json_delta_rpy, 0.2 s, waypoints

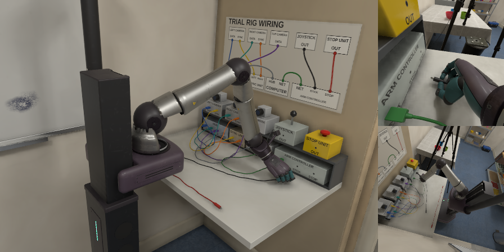R 621 -225 8, 51 -10 -86, -20 -98 0, 0, tips 17 36 106, 19 57 108, 7 44 66, -10 42 59, -22 41 54. Base. Camera -447 -806 683, 60 71 -36, 77 -64 4

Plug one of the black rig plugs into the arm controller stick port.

{"arm": {"position": {"x": 16.2, "y": 1.0, "z": 23.1}, "rotation": {"roll": 0.0, "pitch": 0.0, "yaw": 4.6}, "thumb": {"thumb_x": 1.4, "thumb_y": 10.0, "thumb_z": -5.0}, "index": {"index_x": 1.5, "index_y": -11.0, "index_z": -5.9}, "middle": {"middle_x": 0.0, "middle_y": -0.4, "middle_z": -2.2}, "ring": {"ring_x": -0.1, "ring_y": 0.3, "ring_z": -1.4}, "little": {"little_x": 0.0, "little_y": 1.1, "little_z": -2.1}}}
